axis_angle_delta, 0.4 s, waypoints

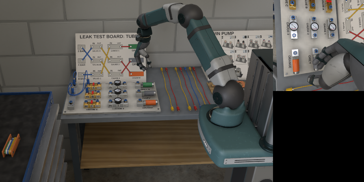R 322 -487 1018, -42 43 -80, 56 -57 -60, 26, tips 15 27 124, 24 67 125, 6 67 126. Base. Camera 471 1037 1797, -5 -85 -52, -100 6 0

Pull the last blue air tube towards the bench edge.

position: 0.0 0.0 0.1; rotation: 0.28 -0.96 -0.06 0.1; gripper: 2.6; thumb: 0.0 0.0 0.0
base: -11.9 0.0 0.0
